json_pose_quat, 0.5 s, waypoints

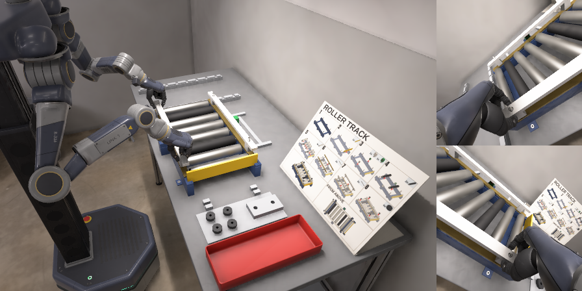R 402 -275 112, 0 0 -100, 100 0 0, 8, tips 16 31 124, 16 63 125, 7 45 62, -10 43 56, -22 42 51. L 401 116 113, -1 1 -100, -100 0 1, 9, tips 15 -30 124, 15 -63 125, 7 -45 63, -10 -43 56, -22 -42 51. Base. Camera 233 -1084 794, 28 74 -61, 93 -36 -1
{"right": {"position": [0.402, -0.275, 0.112], "rotation": [0.001, -0.706, -0.708, 0.000], "gripper": 0.008, "thumb": [0.016, 0.031, 0.124], "index": [0.016, 0.063, 0.125], "middle": [0.007, 0.045, 0.062], "ring": [-0.010, 0.043, 0.056], "little": [-0.022, 0.042, 0.051]}, "left": {"position": [0.401, 0.116, 0.113], "rotation": [0.001, -0.708, 0.706, 0.008], "gripper": 0.009, "thumb": [0.015, -0.030, 0.124], "index": [0.015, -0.063, 0.125], "middle": [0.007, -0.045, 0.063], "ring": [-0.010, -0.043, 0.056], "little": [-0.022, -0.042, 0.051]}, "base": [0.000, 0.000, 0.000]}

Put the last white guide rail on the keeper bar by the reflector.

{"right": {"position": [0.402, -0.275, 0.105], "gripper": 0.000, "thumb": [0.019, 0.050, 0.117], "index": [0.019, 0.043, 0.118], "middle": [0.007, 0.045, 0.063]}, "left": {"position": [0.401, 0.114, 0.106], "rotation": [0.001, -0.708, 0.706, 0.007], "gripper": 0.000, "thumb": [0.019, -0.051, 0.117], "index": [0.019, -0.042, 0.118], "ring": [-0.010, -0.043, 0.055], "little": [-0.021, -0.041, 0.052]}}
